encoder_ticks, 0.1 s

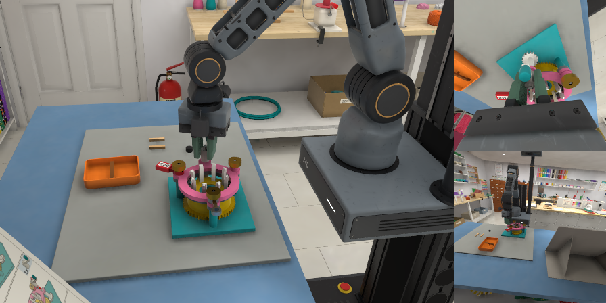R joints -4 15 120 0 46 115, 438 27 108, -1 0 -100, -94 35 0, 17. Torso joints 510. Base. Camera 529 799 573, -15 -84 -52, -99 16 3
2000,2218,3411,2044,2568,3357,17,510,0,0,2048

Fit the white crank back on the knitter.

2000,2222,3412,2044,2562,3357,0,510,0,0,2048
